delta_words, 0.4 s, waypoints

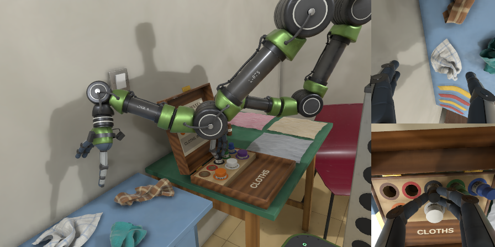R 90 505 972, 0 100 3, 58 -2 81, 14, tips 0 -16 145, 12 15 146, -12 15 146. L -340 384 720, -48 88 0, 62 33 -71, 126, tips 0 75 145, 12 -74 147, -12 -74 147. Base. Camera 1357, -3 34 94, 100 10 0

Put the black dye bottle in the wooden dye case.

R down 1 tipaway 0 open 11t500495500i500505500m500505500 L up 1 tipaway 0
